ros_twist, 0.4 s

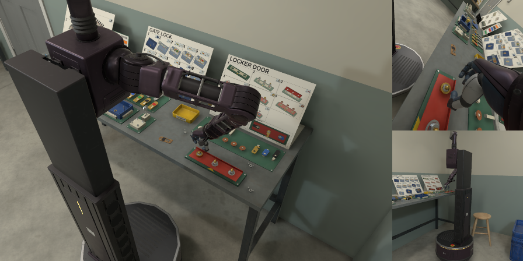R 295 -228 867, 1 -3 -100, 26 97 -3, 22, tips 13 15 90, 13 63 91, 5 37 62, -8 34 53, -18 33 49. Base. Camera -446 -742 1803, 59 43 -68, 59 -81 0

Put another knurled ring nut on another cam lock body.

twist: {linear: {x: 0.011, y: 0.001, z: 0.051}, angular: {x: -0.09, y: -0.05, z: -0.30}}
gripper: {position: 0.022}
thumb: {thumb_x: 0.000, thumb_y: 0.000, thumb_z: 0.000}
index: {index_x: 0.000, index_y: 0.000, index_z: 0.000}
middle: {middle_x: 0.000, middle_y: 0.000, middle_z: 0.000}
ring: {ring_x: 0.000, ring_y: 0.000, ring_z: 0.003}
little: {little_x: 0.000, little_y: 0.000, little_z: 0.000}
cmd_vel: {linear: {x: 0.000, y: 0.000}, angular: {z: 0.000}}
